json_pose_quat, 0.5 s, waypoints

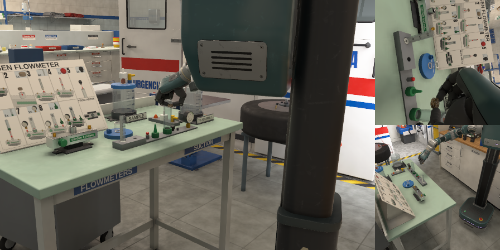R 398 -528 133, 18 -50 -85, 96 28 4, 5, tips 18 32 107, 19 59 108, 6 44 67, -10 42 60, -22 40 54. Base. Camera -106 652 395, 34 -91 -25, -94 -35 2
{"arm": {"position": [0.398, -0.528, 0.133], "rotation": [0.231, 0.579, 0.767, -0.150], "gripper": 0.005, "thumb": [0.018, 0.032, 0.107], "index": [0.019, 0.059, 0.108], "middle": [0.006, 0.044, 0.067], "ring": [-0.010, 0.042, 0.060], "little": [-0.022, 0.040, 0.054]}, "base": [0.000, 0.000, 0.000]}

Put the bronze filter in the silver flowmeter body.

{"arm": {"position": [0.484, -0.378, 0.088], "rotation": [0.229, 0.579, 0.768, -0.149], "gripper": 0.002, "thumb": [0.018, 0.033, 0.105], "index": [0.019, 0.056, 0.107], "middle": [0.006, 0.044, 0.068], "ring": [-0.010, 0.041, 0.060], "little": [-0.021, 0.040, 0.055]}}
